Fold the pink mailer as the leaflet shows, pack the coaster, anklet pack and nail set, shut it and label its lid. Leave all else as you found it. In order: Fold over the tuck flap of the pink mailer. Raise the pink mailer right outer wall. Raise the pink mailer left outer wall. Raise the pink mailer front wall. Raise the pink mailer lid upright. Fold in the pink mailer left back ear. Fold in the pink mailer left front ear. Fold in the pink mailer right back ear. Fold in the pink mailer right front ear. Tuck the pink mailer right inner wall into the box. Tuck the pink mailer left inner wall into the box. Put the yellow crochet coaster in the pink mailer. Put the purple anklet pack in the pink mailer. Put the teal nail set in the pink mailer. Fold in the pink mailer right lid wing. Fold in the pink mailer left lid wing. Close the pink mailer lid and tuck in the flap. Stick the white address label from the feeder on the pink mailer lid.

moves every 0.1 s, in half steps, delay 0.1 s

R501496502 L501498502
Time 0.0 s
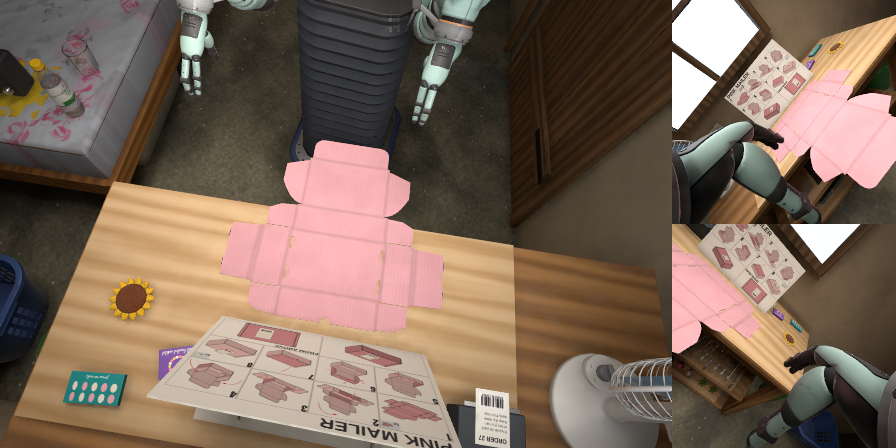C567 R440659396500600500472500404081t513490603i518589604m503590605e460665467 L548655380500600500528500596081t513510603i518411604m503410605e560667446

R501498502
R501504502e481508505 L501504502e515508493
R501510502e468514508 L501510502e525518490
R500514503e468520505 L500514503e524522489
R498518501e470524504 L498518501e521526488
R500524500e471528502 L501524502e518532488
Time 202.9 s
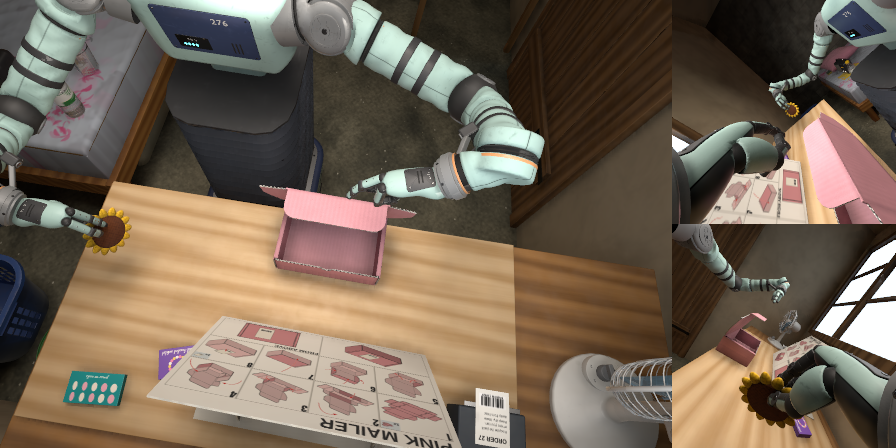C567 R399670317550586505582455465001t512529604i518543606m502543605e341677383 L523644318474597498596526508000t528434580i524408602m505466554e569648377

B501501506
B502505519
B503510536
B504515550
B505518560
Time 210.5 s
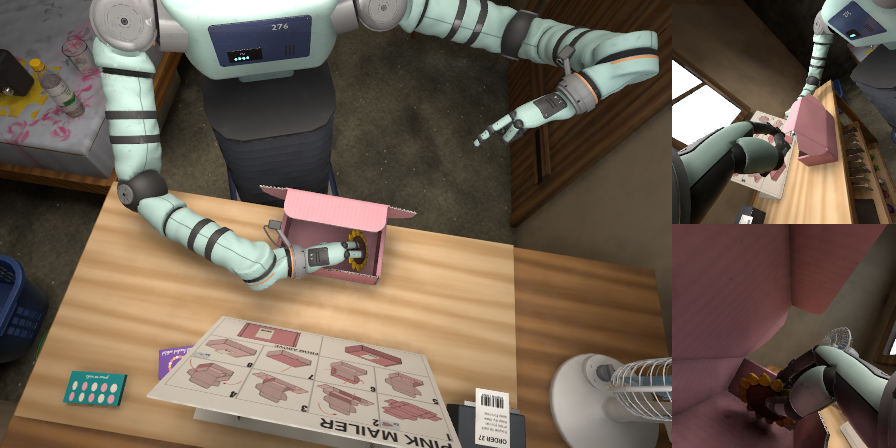C567 R516696316563571532577437487017t512522605i518552606m502551606e409682342 L577644348477597489587526542000t528434580i524408602m505466554e599648420

Rt500484500i500518500m501514500
Rt500487500i500514500m501515500
hold
hold
hold
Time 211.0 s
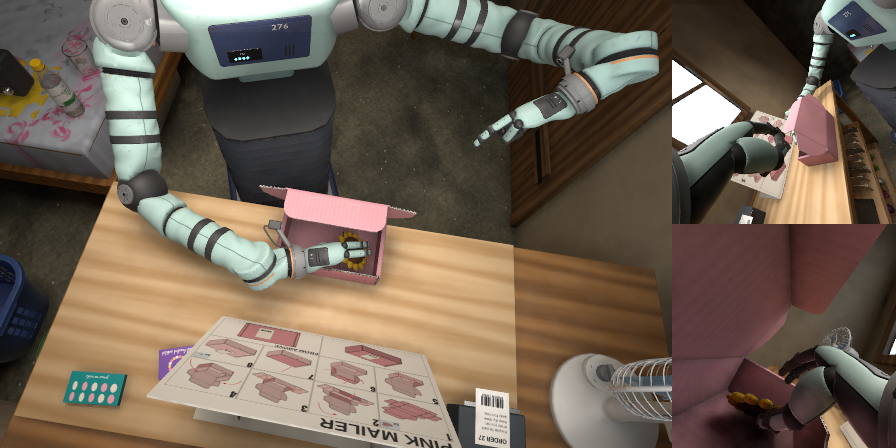C567 R516696316563571532577437487051t512506605i518570606m503569606e409682342 L577644348477597489587526542000t528434580i524408602m505466554e599648420

hold
R498496501
R501494502
R501494502500500503500
R498494504499498508500
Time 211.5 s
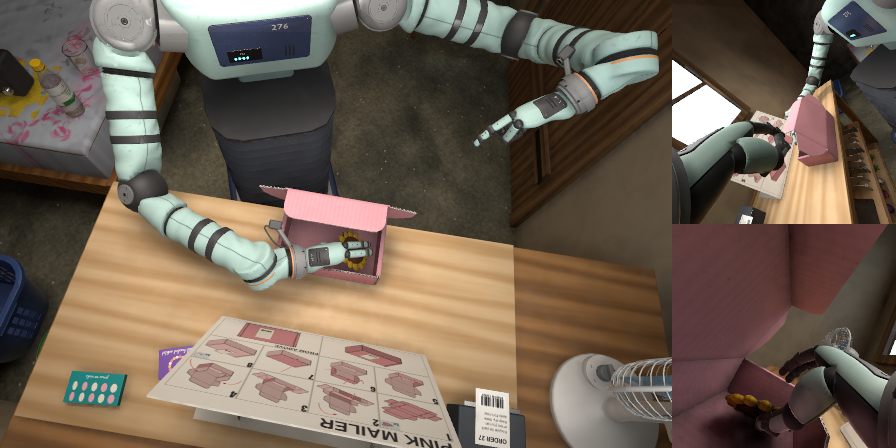C567 R516695316562571532577438487053t512505605i518571606m503571606e409682342 L577644348477597489587526542000t528434580i524408602m505466554e599648420

R494498505498496514500
R492500506498494517500
R492502509498492520500
R489506509496492521500
R487512510496492521500
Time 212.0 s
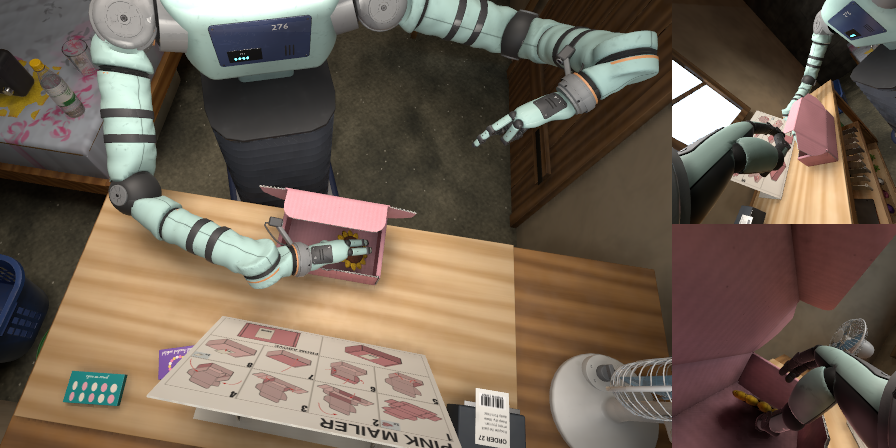C567 R514697318548581534587451493053t512505605i518571606m503571606e409675337 L577644348477597489587526542000t528434580i524408602m505466554e599648420

R487514510498494520500
R487516510498494517500
R487516510498494517500
R489516509498494517500
R492516509498494517500e510480490
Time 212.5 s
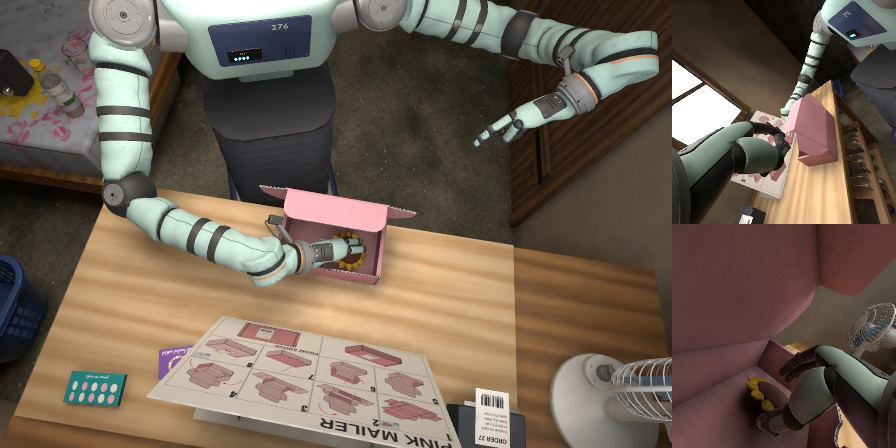C567 R511702320533588535594465499053t512505605i518571606m503571606e409671335 L577644348477597489587526542000t528434580i524408602m505466554e599648420

R491512507498494514500e508482491
R489508506499496511500
R487504506
R485500507
R484500505
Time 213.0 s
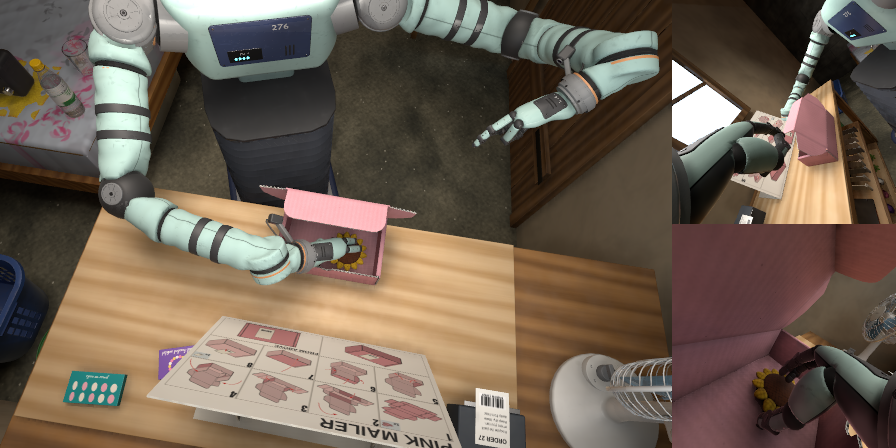C567 R508705321523591535597475502051t512507605i518571606m503571606e409667333 L577644348477597489587526542000t528434580i524408602m505466554e599648420

R485496504500500497500
R482484504501504489500
R478470502503508478500
R476462502503508472500t501501500
R474460503504510469500t501503500
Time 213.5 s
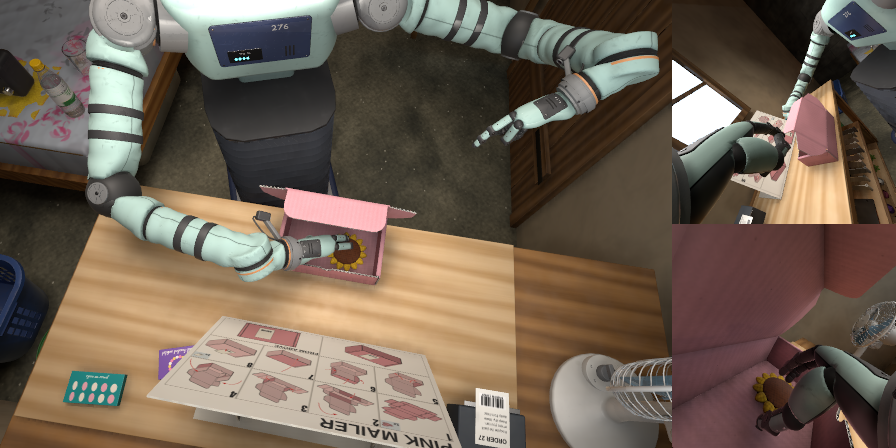C567 R504701322534588534593464498053t512505605i518571606m503571606e402670334 L577644348477597489587526542000t528434580i524408602m505466554e599648420

R470460504505510468500
R463458501505510468500t500502500
R449452500504514463500
R430448499504516461500
R414454494502514480500
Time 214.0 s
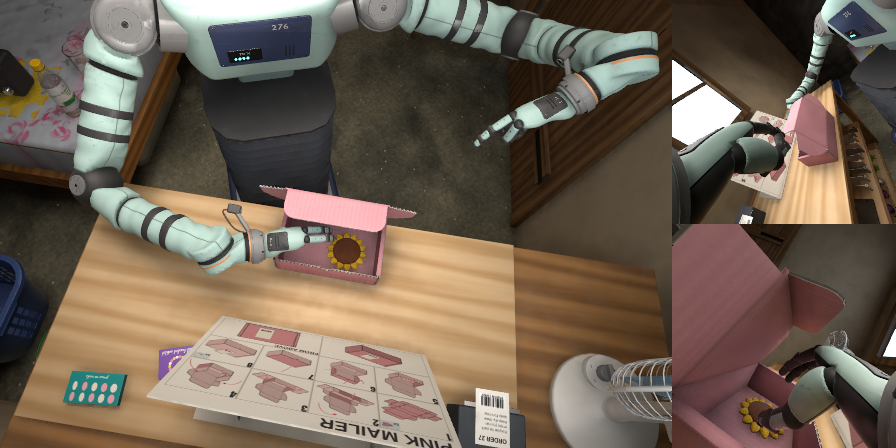C567 R492688322566569531575435485050t513508605i518571606m503571606e384681347 L577644348477597489587526542000t528434580i524408602m505466554e599648420

R403466490501512507500e416460516
R403476488498508527500e415422496
R408484487499504537500
R426488487499504534500
R447490491499502524500
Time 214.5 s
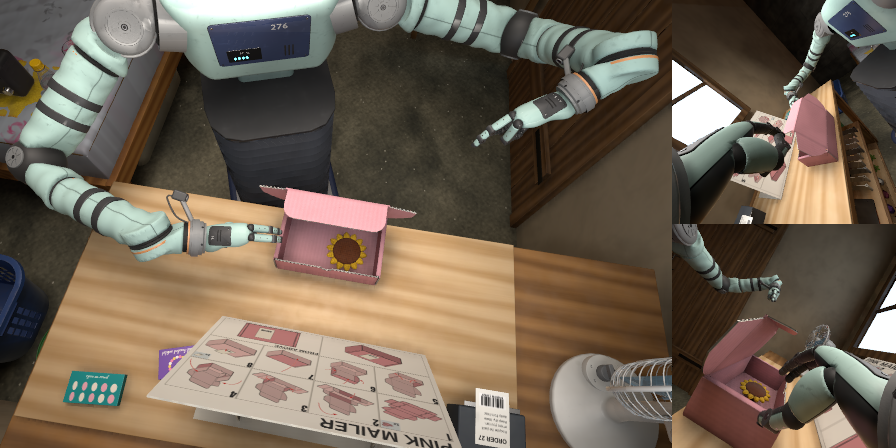C567 R469683318554581525584450480050t513508605i518571606m503571606e366668348 L577644348477597489587526542000t528434580i524408602m505466554e599648420

R472494497498500514500
hold
hold
hold
hold
L494510479502502496500
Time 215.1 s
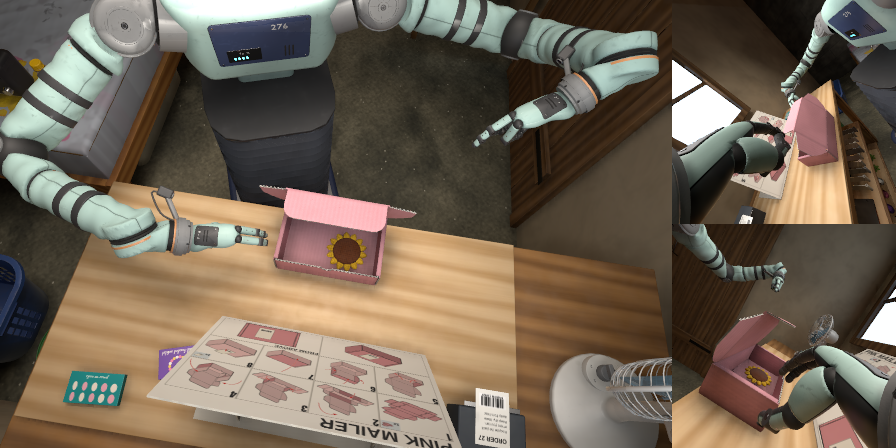C567 R464682317547585524588458480050t513508605i518571606m503571606e361660348 L577644348477597489587526542000t528434580i524408602m505466554e599648420

L489528455507502492500
L485544430508504488500
L481554412512504486500
L475560405512504483500e465516395
R498496504500500497500 L468562408512506483500e455522395
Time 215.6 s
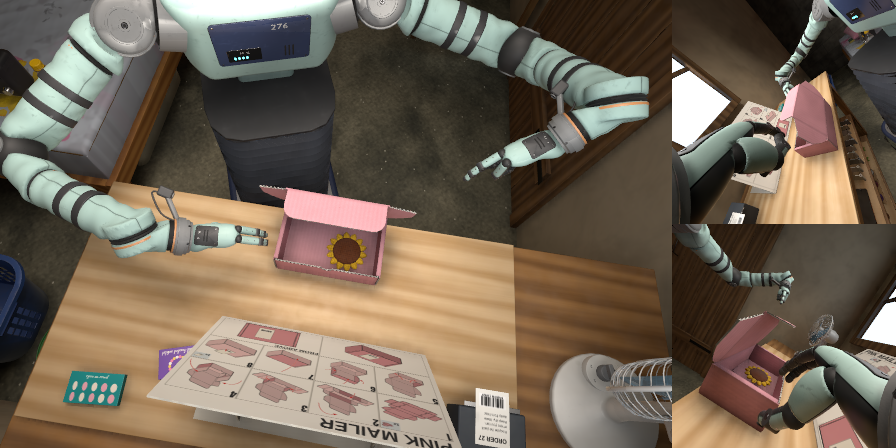C567 R464682317546585524588458480050t513508605i518571606m503571606e361660348 L574654334484599497590516541000t528434580i524408602m505466554e597649405

R506496513498494488500 L446560423510506484500
R514494527497488477500 L426558439509506485500
R518492539497482467500 L410556454508506488500
R525490544496478463500 L403554465508508491500
R532490541496482470500 L405552471507508492500
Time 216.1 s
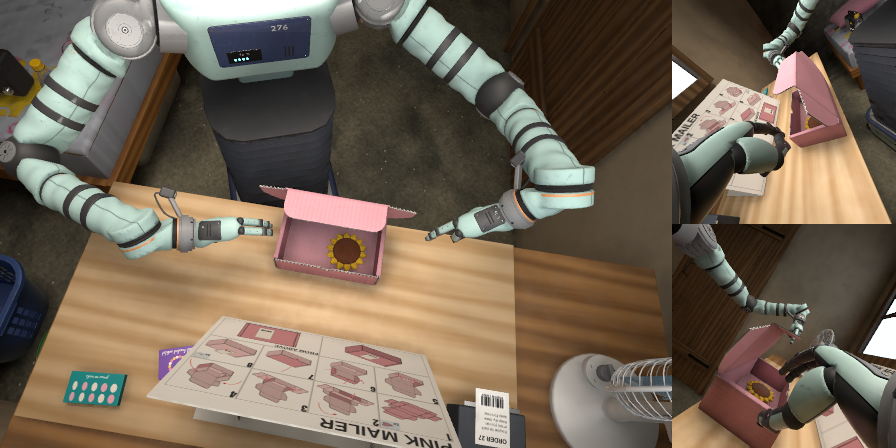C567 R467681322557577527582444488050t513508605i518571606m503571606e363669351 L559671314497600509593500536000t528434580i524408602m505466554e585655383

R539492536498490481500 L416552475505506493500e446534458
R541490529500496490500 L450552486502502496500e459536477
R535490521 L483552498
R523494513 L497544502
R508496507 L500532503
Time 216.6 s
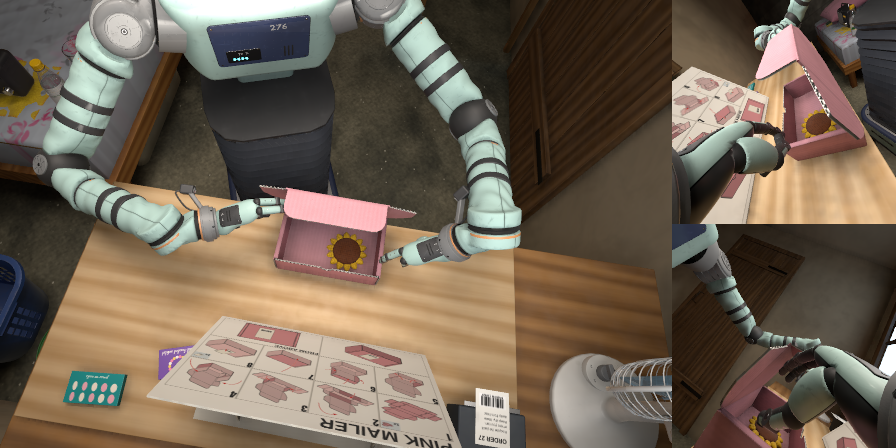C567 R477679330567568531572431496050t513508605i518571606m503571606e371678353 L542686309502599514595493531000t528434580i524408602m505466554e574663376

L500522503
L500516503
hold
L500500503
Li500501501
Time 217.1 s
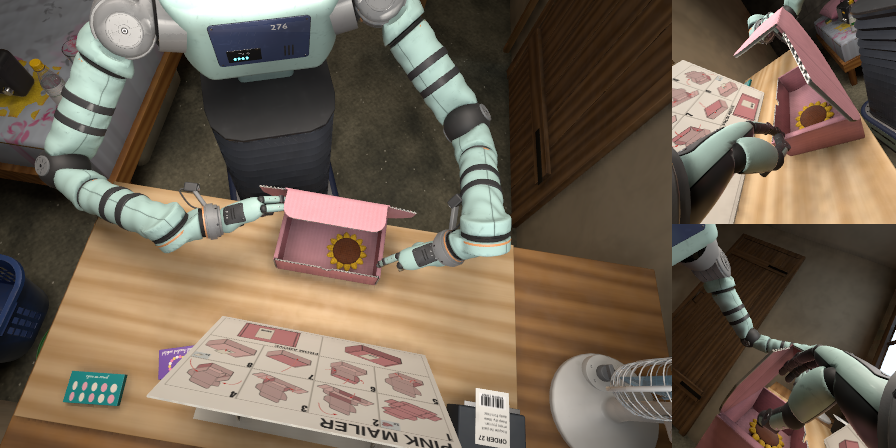C567 R478679331567568531572431496050t513508605i518571606m503571606e371678352 L542693309502599514595494532000t528434580i524408602m505466554e573667377

hold
Li500501501
hold
R501498502
hold
Li500500499
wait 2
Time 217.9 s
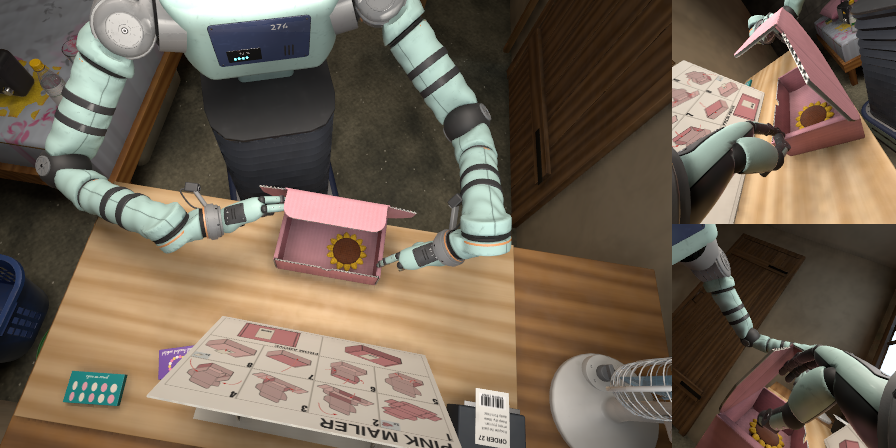C567 R479679331567568531572431496050t513508605i518571606m503571606e371678352 L542693309502599513595494532000t528434580i524408602m505466554e573667377

L498500501i500501501
L500502500i500500501
L501504502502502499500
R501496504 L500506503
R502492516496500501500 Li499502501
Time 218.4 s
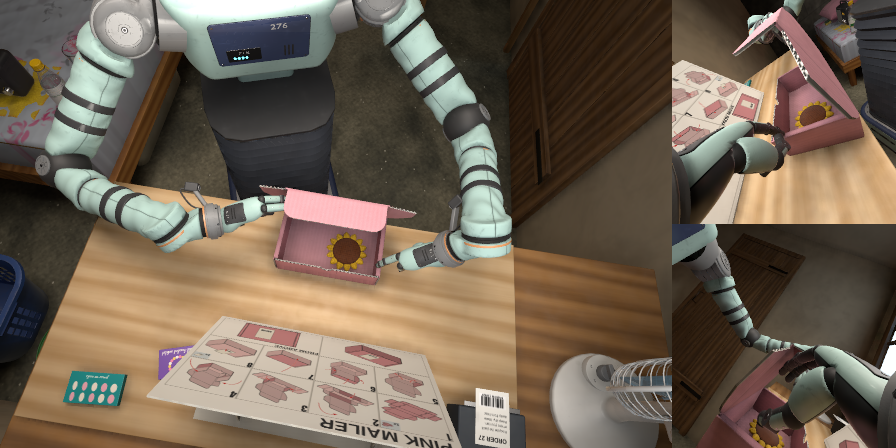C567 R479679331567568531572431496050t513508605i518571606m503571606e371678352 L542693309502599514595494531000t528434580i525406601m505466554e573667377

R504490527491500502500
R506488533486500501500
R506488536481500502500 Li499503501
R504490537480498503500
R504492537478498505500e490480490
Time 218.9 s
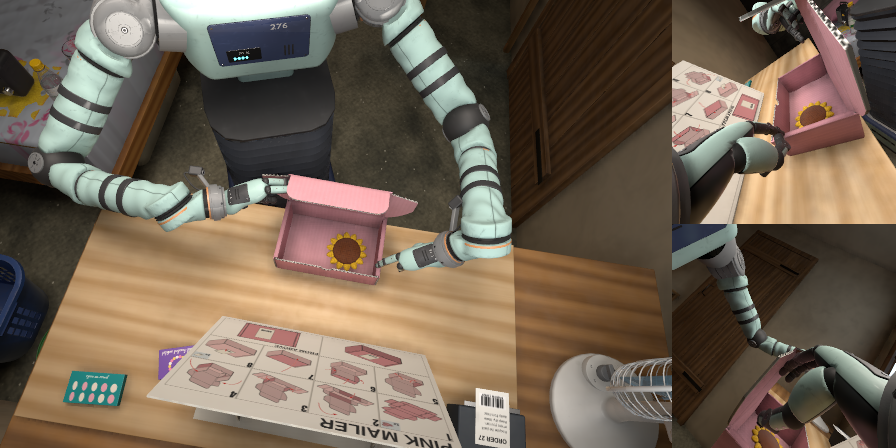C567 R480677339565572522573432504050t513508605i517571606m503571606e369676352 L542694309501599514595495531000t528434580i525406601m505466554e573667377

R506496536478500505500e491480492 Li498504502
R507500538480500503500e495486494
R506504536480500503500 Li498505502
R505504532481498502500i501499500 L501504502
R503500520488498502500
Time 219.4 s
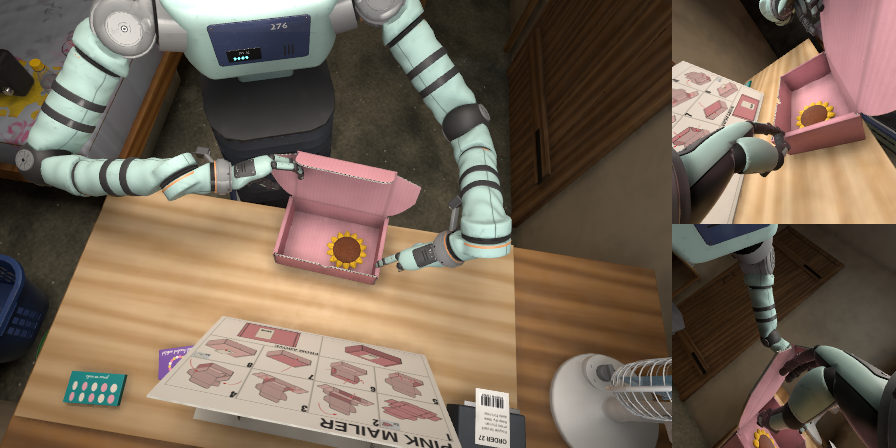C567 R481678348563578506576438519050t513508605i517571606m503571606e366672351 L542694309501599514595495531000t528434580i525406601m505466554e573667377

Li498505502
Li497506502
hold
hold
R500498500502500499500i501499500 Li497506502
R498496484512500498500
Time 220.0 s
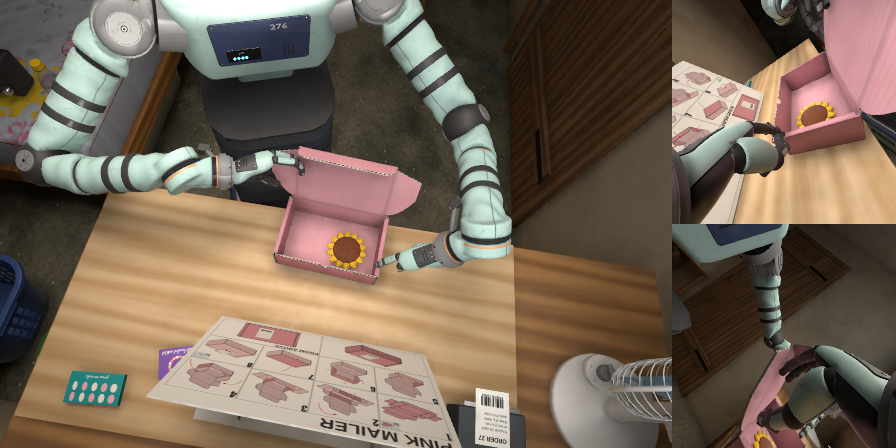C567 R481678349562578505576438519050t513508605i518571605m503571606e366672351 L542694309501599514595495531000t528434580i525407601m505466554e573667377

R497492467519500498500i501499499 Li497506502
R494492457523500497500 Li497507502
R489496455523500497500
R487498454520500497500
R480502452518502496500i499501501 Li497507502
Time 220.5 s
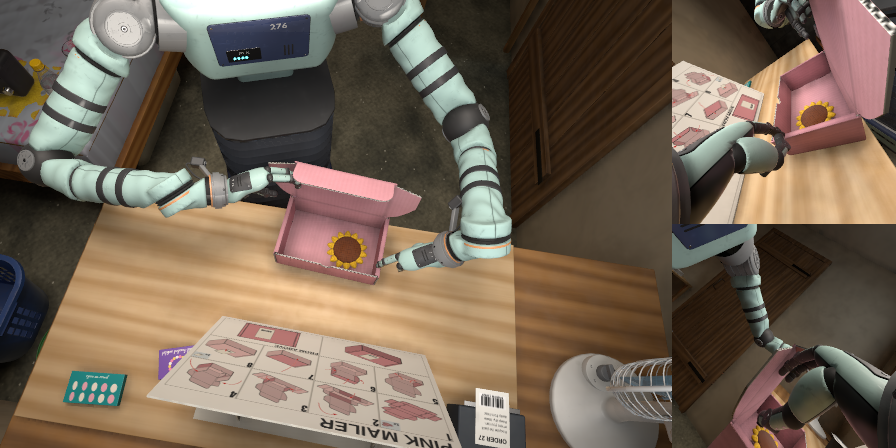C567 R480677341564575518575434509050t513508605i519570605m503571606e367673351 L542693309501599514595495531000t528434580i524408602m505466554e573667377

R458508454516502498500 Li498506502
R440510461513500497500
R444510468510500497500
R459508477507500499500 Li498505503
R478504489
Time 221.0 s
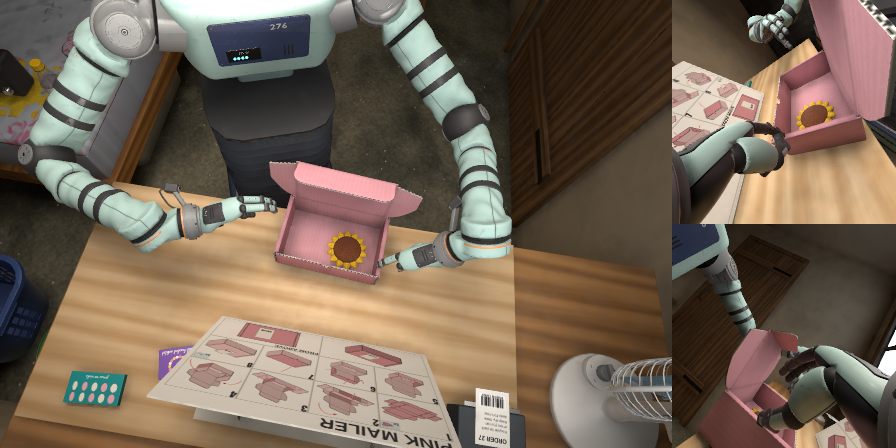C567 R468679329567569528572431499050t513508605i518571606m503571606e364675356 L542693309501599514595495531000t528434580i524408602m505466554e573667377

R493500498
hold
Li498508502
hold
hold
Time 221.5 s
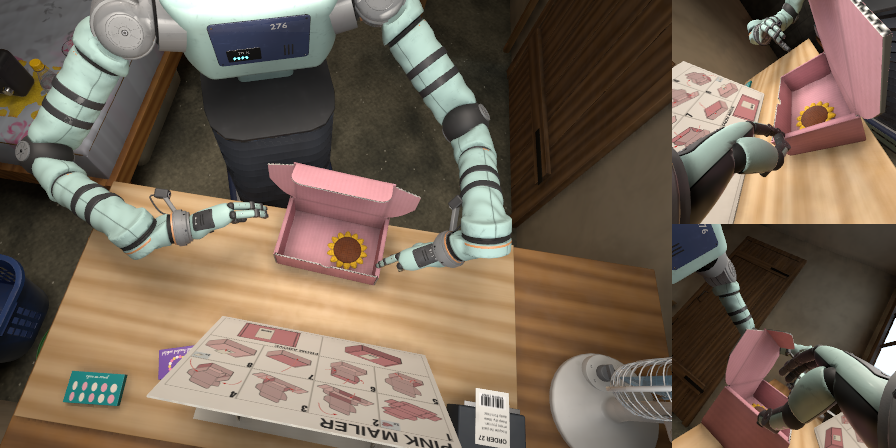C567 R465680328566569529572431498050t513508605i518571606m503571606e363675357 L542693309501599514595495531000t528434580i524408602m505466554e573667377

R503498500 Li498505502
hold
hold
Li498505501
Li499504501
Li499505501
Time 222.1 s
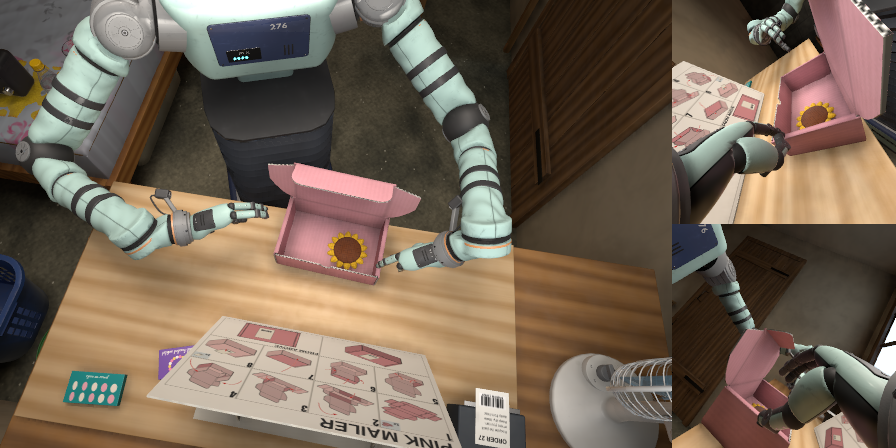C567 R465680327566569529572431498050t513508605i518571606m503571606e363675357 L542693309501599514595495531000t528434580i524408602m505466554e573667377

R491498495504508505500t500494500i500506500m500506500
R469496481509522511500t500488500i500512500m500512500
R449494469514536517500t500487500i500512500m500513500
R435494457517546522500e438426521 Li498506502
R427494450519552523500e438406521
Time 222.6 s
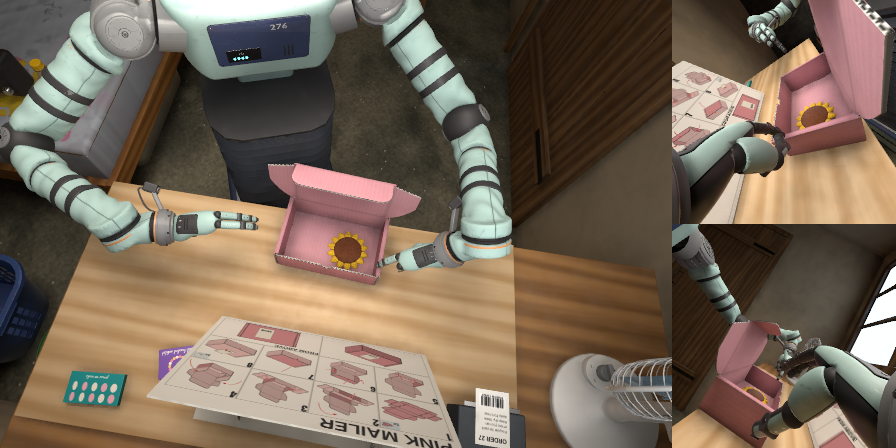C567 R457680322564573522576440477074t513496605i518583606m503582606e356670360 L542693309501599514595495531000t528434580i524408602m505466554e573667377

R426494452520552525500i500501500e447394520
R429498449521552527500e462388513
R432498444521554527500e478384505 Li499506502
R442502434520554525500e500400487
R456512415519552523500
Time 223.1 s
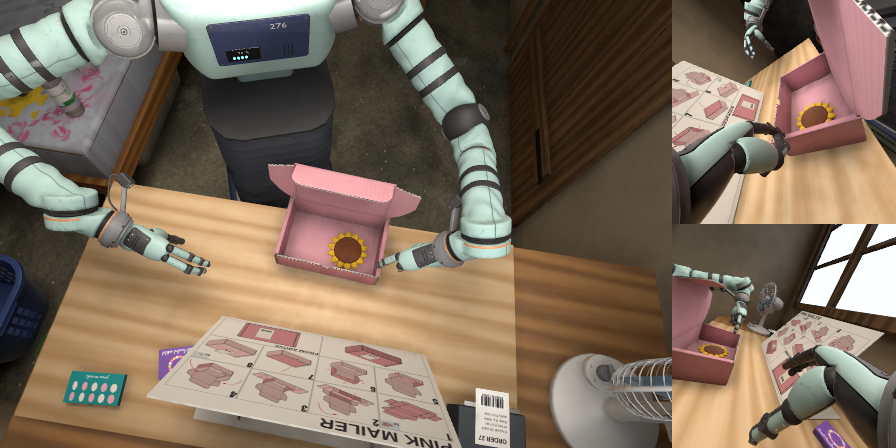C567 R437680306552585508564467431078t513494605i518584606m503584606e343640364 L542693309501599514595495531000t528434580i524409602m505466554e573667377

R473522396517548525500 Li499505502
R489528383517546525500 Li499506502
R498532382516546523500
R500534385513544523500 Li499505502
R501528399512538521500
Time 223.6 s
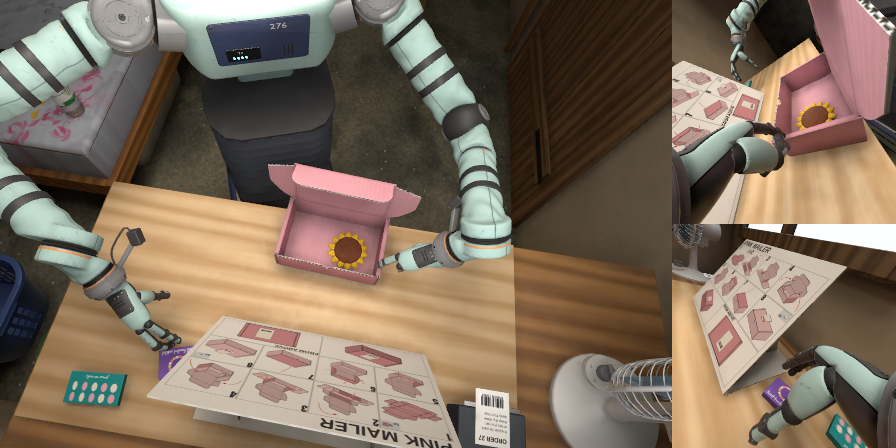C567 R431688276536593504532492405077t513494605i518584606m503584606e353637350 L542693309501599514595495531000t528434580i524409602m505466554e573667377

R504520425508528517500
R504512456504518512500 Li498504502
R502506483 Li498504502
R503500498500502503500 Li498504502
hold
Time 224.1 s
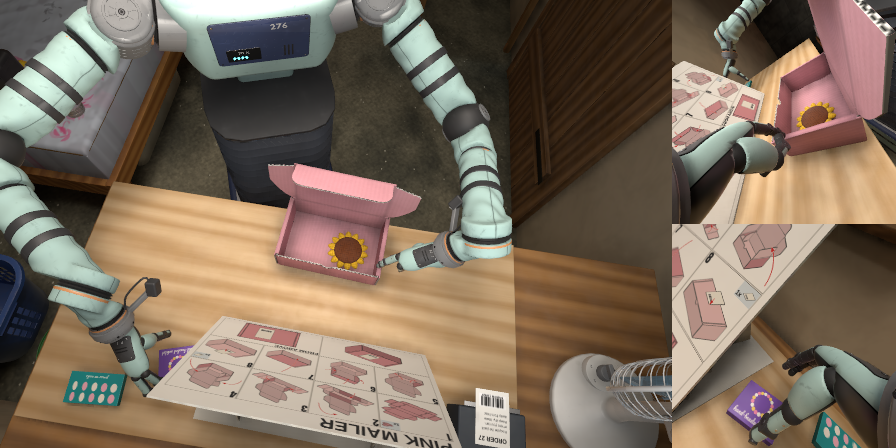C567 R430692262528596504514500401077t513494605i518584606m503584606e366642339 L542693309501599514595495531000t528434580i524408603m505466554e573667377

Li499503501
R503512500
R504534499
R503548500 Li499503501
R503550500
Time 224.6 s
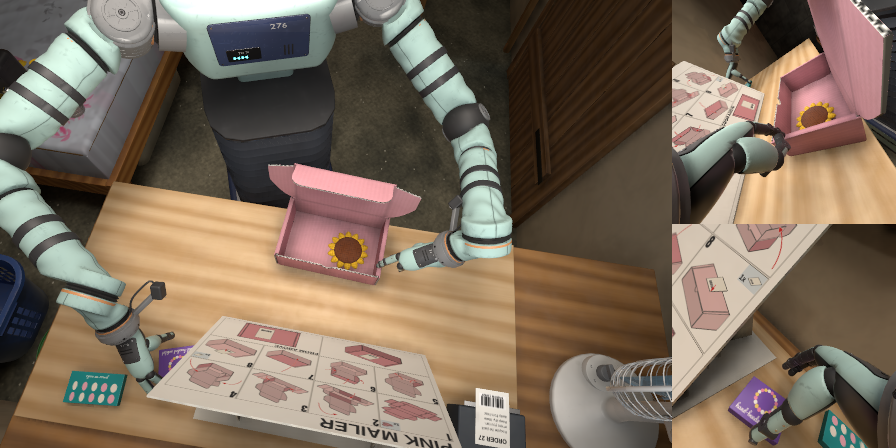C567 R431699261527596504514500401077t513494605i518584606m503584606e367646339 L542693309501599514595495531000t528434580i524408602m505466554e573667377

R501544502
R502534503
R501522502
R501508502
R501500502
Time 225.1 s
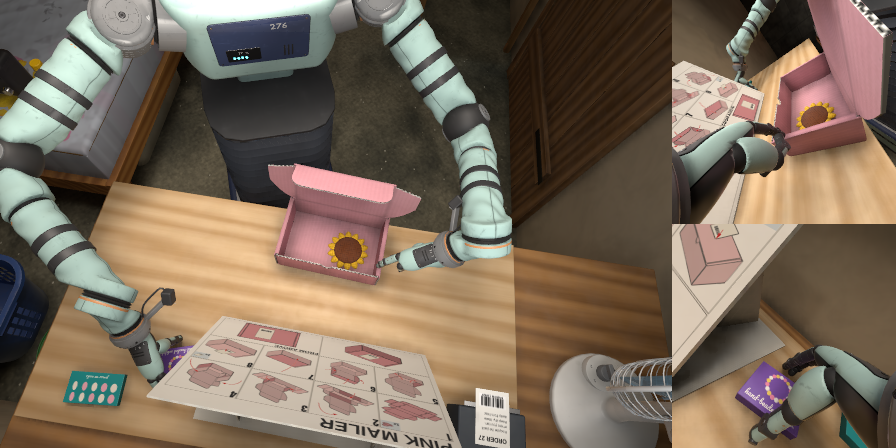C567 R431707261527596504514500401077t513494605i518584606m503584606e369650339 L542693309501599514595495531000t528434580i524408602m505466554e573667377

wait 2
Rt500505500i500495500m500495500
Rt500510500i500490500m500490500
Rt500511500i500489500m500489500 Li498503501
Rt500509499i500491499m500488500
Rt500509500i500490500m500488500
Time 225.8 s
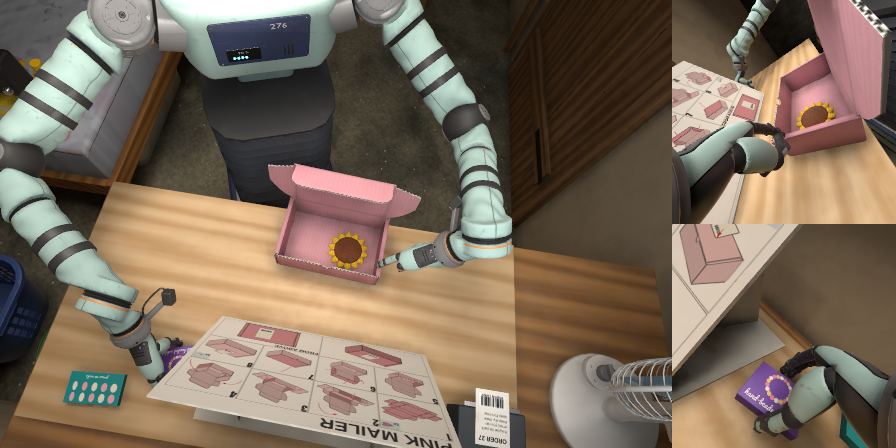C567 R431708261527596503514500401059t513504605i518574606m504578605e369650339 L542693309501599514595495531000t528434580i524408602m505466554e573667377

Rt500510500i500490500m500488500
Rt500501500i500499500m500495500 Li499503501
Rt501507500i500496500m500502500
Rt501514499i500492499m500500499
Rt501519498i500489499m500499500
Rt501517498m500498500
Rt501517498i499487499m499495500
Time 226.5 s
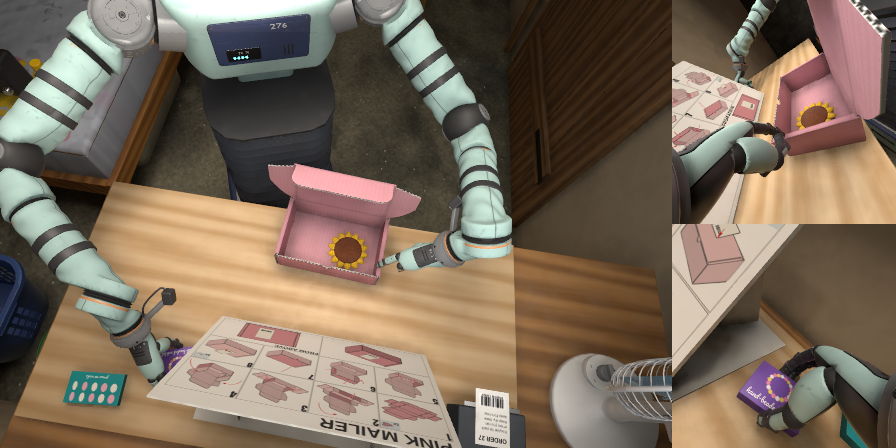C567 R431708261527596504514500401050t513508605i518571605m504572605e369650339 L542693309501599514595495531000t528434580i524408602m505466554e573667377

hold
Li499504501
hold
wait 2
Li499505502
hold
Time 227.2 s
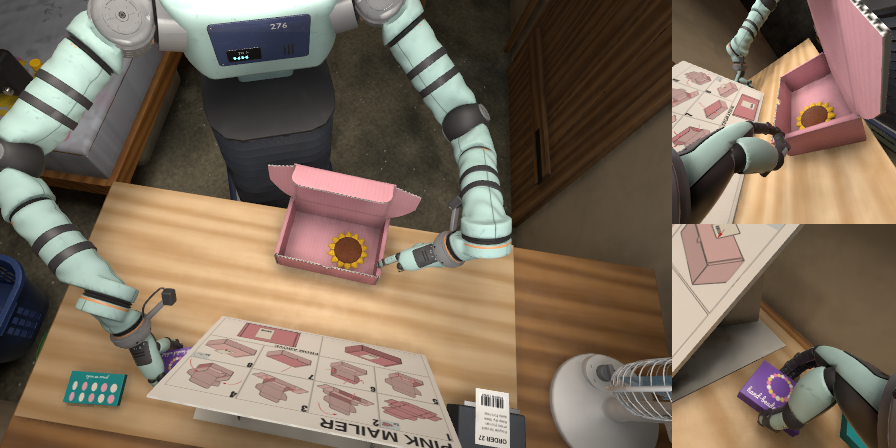C567 R431708261527596504514500401050t513509605i517571605m503572605e369650339 L542693309501599514595495531000t528434580i524408602m505466554e573667377

hold
R498488501 Li499504502
R498466501
R502438509500498500500
R503416523502490499500
R504420550502476499500 Li498503501
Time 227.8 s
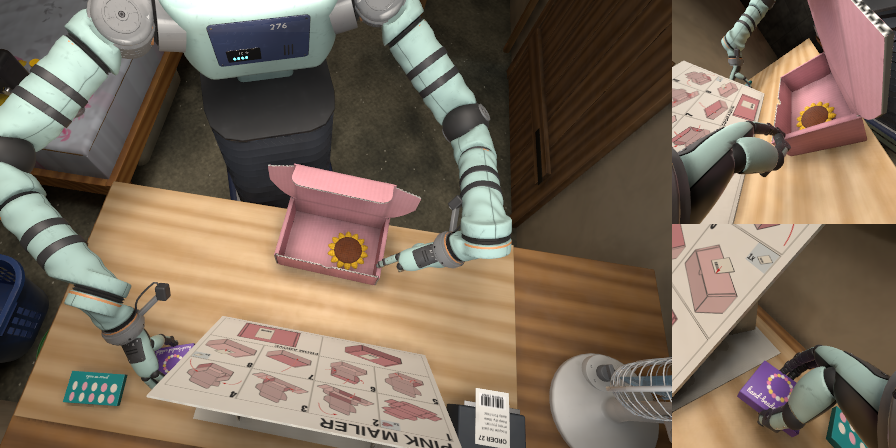C567 R431699263527596504515500401050t513509605i517571605m503572605e367647339 L542693309501599514595495531000t528434580i524408602m505466554e573667377

R507444586503460498500e455460531
R508464609505448496500
R507468615506444495500
R516472610506442495500
R531476606506440495500
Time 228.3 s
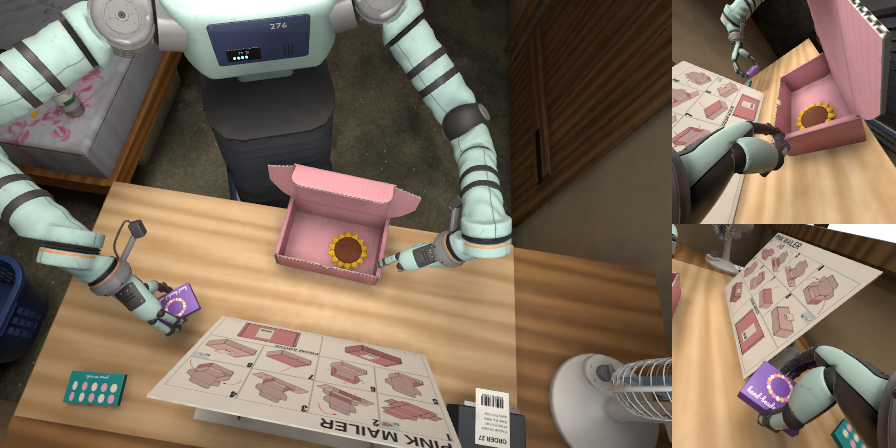C567 R432686288525595517554501416050t513509605i517571605m503571605e355636348 L542693309501599514595495531000t528434580i524408602m505466554e573667377

R548482595506440495500 Li499503501
R568490582506438495500
R582496570506438495500
R588496565506440495500
R580496559505446496500
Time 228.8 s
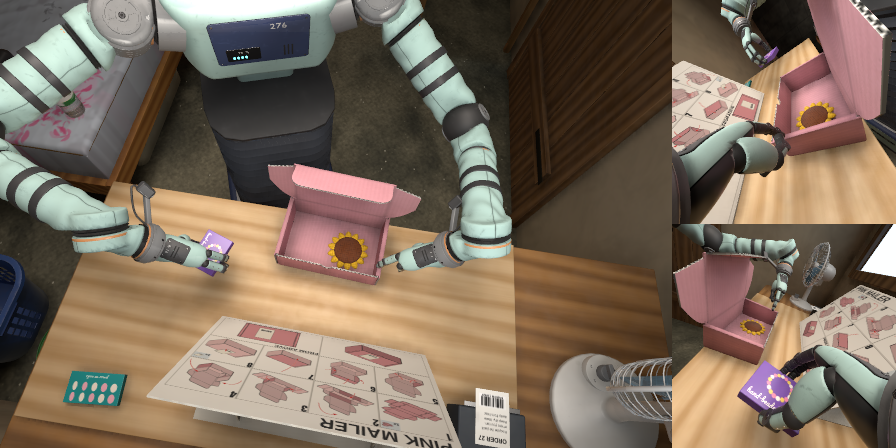C567 R451683313512593534593501464050t513509605i517571605m503571605e361641343 L542693309501599514595495531000t528434580i524408602m505466554e573667377

R562496545503458498500
R538496529503474498500
R516498513
R504498505502498499500 Li499503502
hold
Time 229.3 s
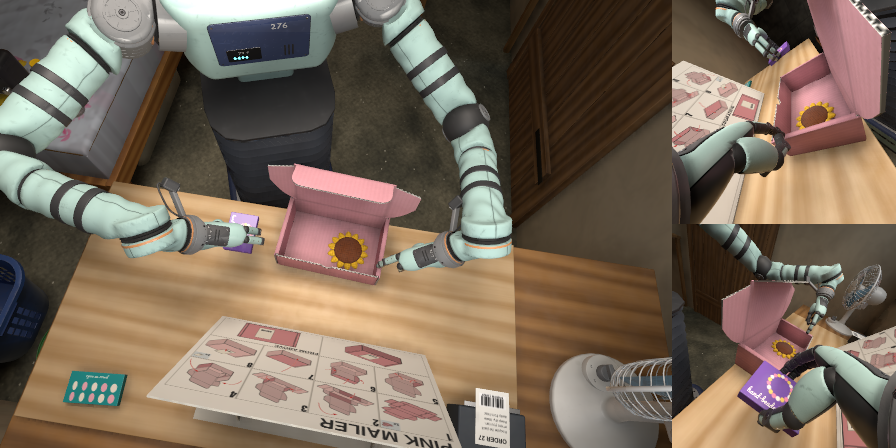C567 R460683320506592538599500484050t513509605i517571605m503571605e369645338 L542693309501599514595495531000t528434580i524408602m505466554e573667377

R500498500
Li499503501
R516500500 Li499502501
R542502505
R573504508
R600508510
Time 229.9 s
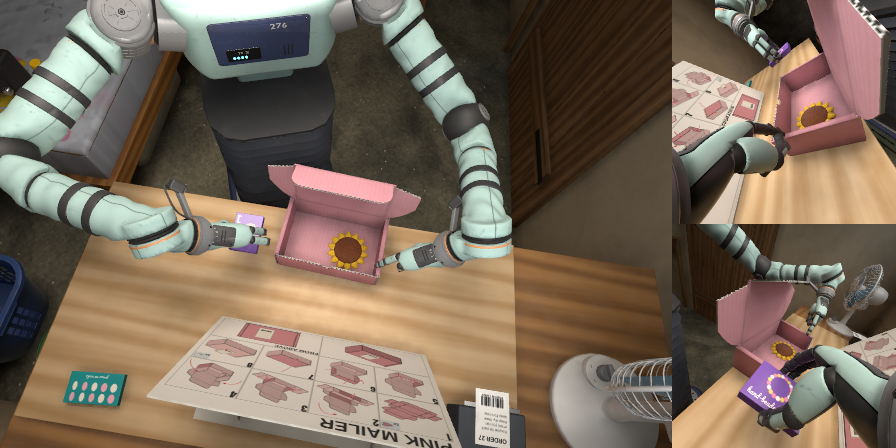C567 R464683320506592538599500485050t513509605i517571605m503571605e372646336 L542693309501599514595495531000t528434580i525407602m505466554e573667377

R613512510
R614514512
R593524511
R559544504 Li498503501
R538552500496502498500
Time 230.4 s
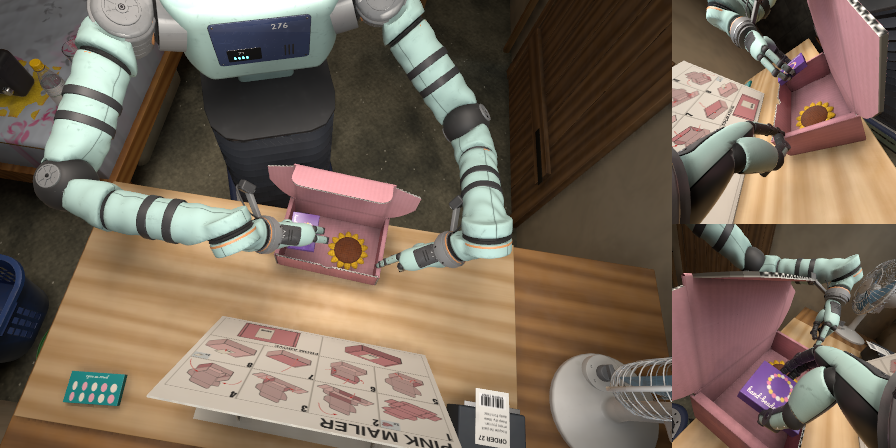C567 R492688323505592539599501485050t513509605i517571605m503571605e396651328 L542693309501599514595495531000t528434580i525406602m505466554e573667377

R537544499494502499500 Li498503500
R543530496493502501500e546510497
R547520495490500500500 Li498505501
R547514495488500502500
R540514496490502500500 Li498504501
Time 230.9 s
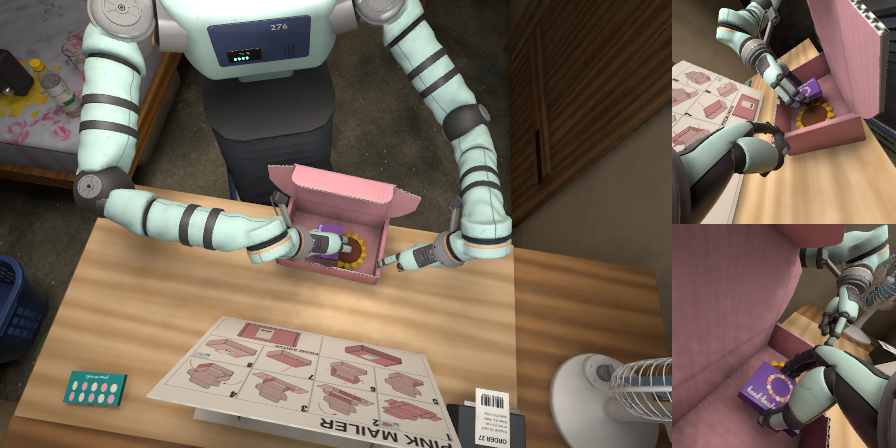C567 R505700322505594533599500485050t513509605i517571605m503571605e411656328 L542694309501599514595495531000t528434580i524407601m505466554e573667377

R527518499492502499500
R513520500494500499500
R504514502 Li499503501
R500506500497500500500
Rt500517498m501496500 Li499502502
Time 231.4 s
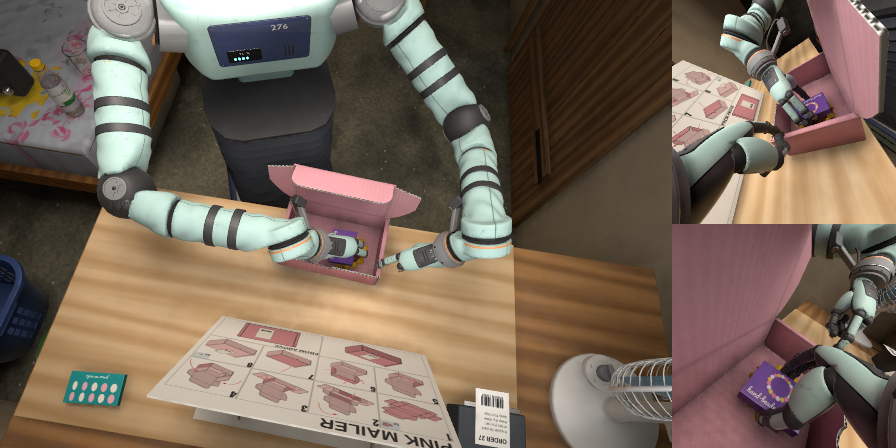C567 R511704321505596529599500484050t513509605i517571605m503571605e415658329 L542694309501599514595495531000t528434580i524407601m505466554e573667377

Li499503502
hold
Li499507503
hold
R496496501
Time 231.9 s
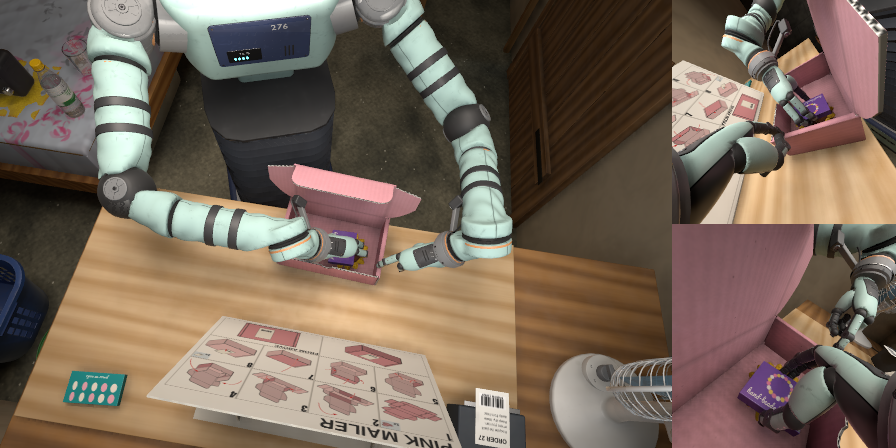C567 R511705321505596528599500484050t512509605i518571606m504572606e415658329 L542694309501599514595495531000t528434580i524407601m505466554e573667377

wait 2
Rt502517498 Li498506502
hold
Rt502513499i499490499m500497499
Rt500504500i500497500m500499500
Rt500499500i500501500m500501500
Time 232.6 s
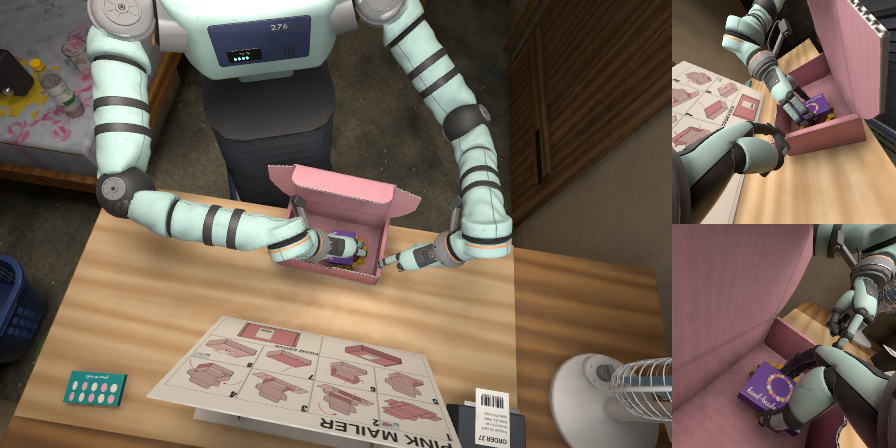C567 R511704321505596528599500484050t512509605i517571605m504572605e415658329 L542693309501599514595495531000t528434580i524408602m505466554e573667377

Rt499499500i500501500m500502500
Rt500499500i500502500m500502500
Rt500498500i500502500m500503500
Rt500494500i500506500m500505500
Rt501491500i500508500m500507500
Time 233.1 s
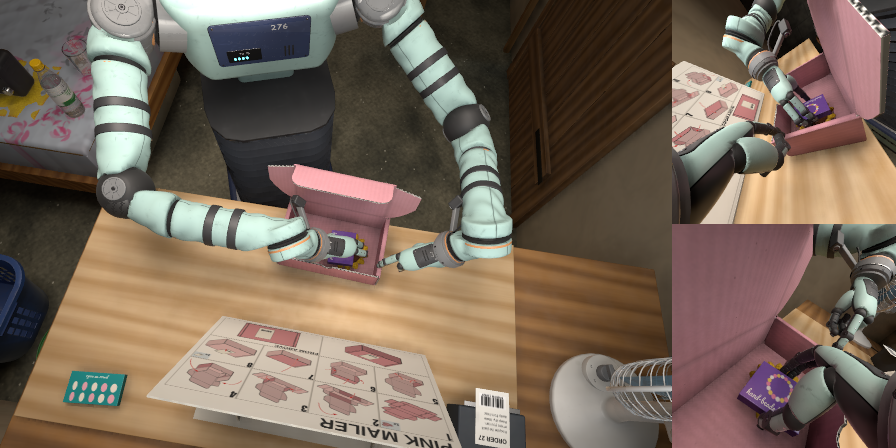C567 R511704321505596528599500484056t512506605i517574606m504575606e415658329 L542693309501599514595495531000t528434580i524408602m505466554e573667377

Rt501493500i500506500m500505500 Li499505502
hold
hold
R498496501
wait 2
R498494501 Li498505502
